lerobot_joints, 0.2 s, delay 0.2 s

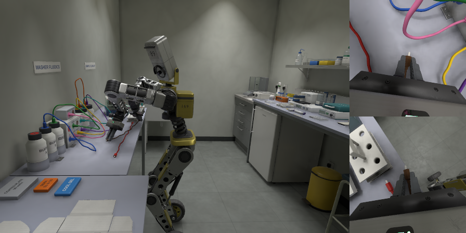R joints 106 47 -124 133 -89 100 14, 262 -281 41, -20 -54 -82, -94 35 0, 14. L joints 105 10 -125 110 -103 86 -26, 414 118 16, 33 47 -82, 82 -58 0, 14. Torso joints 380. Base. Camera 63 1418 489, -5 -97 -24, -100 4 3
{"right_j1.pos": 105.6, "right_j2.pos": 47.0, "right_j3.pos": -124.3, "right_j4.pos": 133.3, "right_j5.pos": -89.1, "right_j6.pos": 100.1, "right_j7.pos": 14.2, "right_grip.pos": 13, "left_j1.pos": 105.0, "left_j2.pos": 10.0, "left_j3.pos": -125.0, "left_j4.pos": 109.6, "left_j5.pos": -103.1, "left_j6.pos": 86.2, "left_j7.pos": -25.7, "left_grip.pos": 12, "t1.pos": 380.3, "forward.pos": 0.0, "left.pos": 0.0, "turn_left.pos": 0.0}

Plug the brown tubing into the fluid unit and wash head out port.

{"right_j1.pos": 105.7, "right_j2.pos": 47.0, "right_j3.pos": -124.3, "right_j4.pos": 133.4, "right_j5.pos": -89.1, "right_j6.pos": 100.1, "right_j7.pos": 14.2, "right_grip.pos": 0, "left_j1.pos": 107.3, "left_j2.pos": 10.0, "left_j3.pos": -124.7, "left_j4.pos": 112.6, "left_j5.pos": -101.7, "left_j6.pos": 86.2, "left_j7.pos": -24.8, "left_grip.pos": 0, "t1.pos": 380.0, "forward.pos": 0.0, "left.pos": 0.1, "turn_left.pos": 0.0}
